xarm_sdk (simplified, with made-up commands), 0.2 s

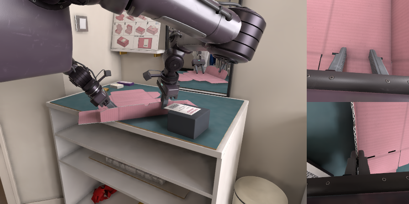R 543 -91 60, 21 29 -93, 57 74 36, 3. L 460 96 23, 52 -38 -76, -61 -80 -1, 47. Base. Camera -143 -492 343, 79 52 -32, 55 -83 1
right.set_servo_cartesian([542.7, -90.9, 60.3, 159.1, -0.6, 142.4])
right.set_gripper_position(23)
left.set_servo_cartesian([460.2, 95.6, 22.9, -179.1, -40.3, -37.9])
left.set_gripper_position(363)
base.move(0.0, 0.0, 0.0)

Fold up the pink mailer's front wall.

right.set_servo_cartesian([560.6, -92.5, 59.7, 160.6, 0.0, 152.4])
right.set_gripper_position(0)
left.set_servo_cartesian([446.8, 71.7, 19.3, -179.8, -39.8, -27.9])
left.set_gripper_position(313)
